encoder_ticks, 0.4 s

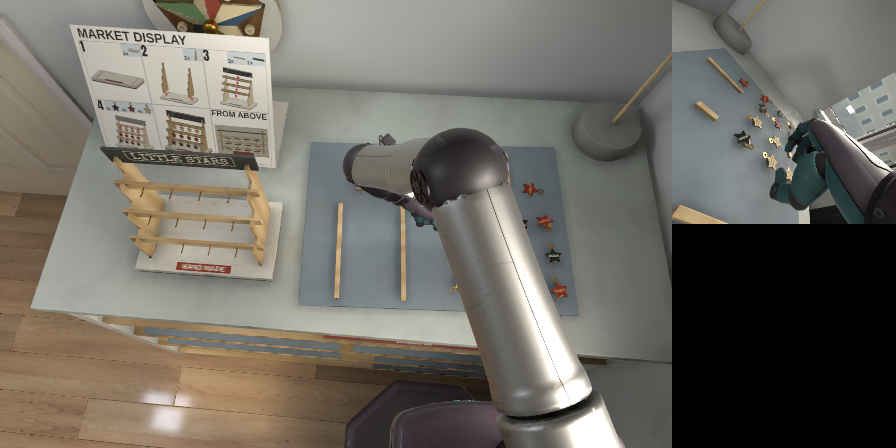R joints -23 76 6 70 -44 82 139, 507 78 83, -25 -27 -93, 2 -96 27, 14, tips 17 26 106, 17 68 108, 6 44 75, -10 40 66, -22 39 59. Torso joints 896. Base. Camera 122 230 988, 38 7 -92, 9 -100 -4
1784,2911,2112,2841,1542,2980,3626,14,17,26,106,17,68,108,6,44,75,-10,40,66,-22,39,59,896,0,0,2048

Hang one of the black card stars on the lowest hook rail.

1851,3001,2060,2692,1636,2947,3830,14,17,27,107,17,68,108,7,44,74,-10,41,66,-21,39,59,896,0,0,2048
